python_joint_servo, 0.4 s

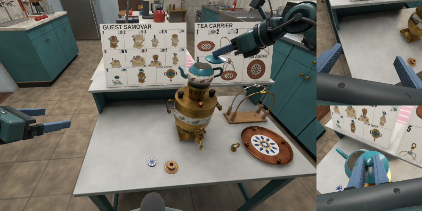R joints 87 56 -68 89 -82 56 -12, 611 -225 1163, 59 56 -58, 69 -73 0, 17. L joints -2 45 23 136 -113 78 -2, 422 294 1049, 72 -38 -58, -47 -88 0, 102. Torso joints 410. Base. Camera 114 -2 1347, 76 -2 -64, -3 -100 0
right.servo_j([1.517, 0.982, -1.181, 1.561, -1.424, 0.979, -0.214])
right.gripper.move(0.017)
left.servo_j([-0.037, 0.785, 0.407, 2.376, -1.978, 1.363, -0.031])
left.gripper.move(0.102)
torso.move(0.410)
base.move(0.000, 0.000, 0.000)

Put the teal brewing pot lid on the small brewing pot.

right.servo_j([1.526, 0.930, -1.212, 1.617, -1.524, 0.949, -0.079])
right.gripper.move(0.009)
left.servo_j([-0.036, 0.785, 0.407, 2.377, -1.978, 1.364, -0.030])
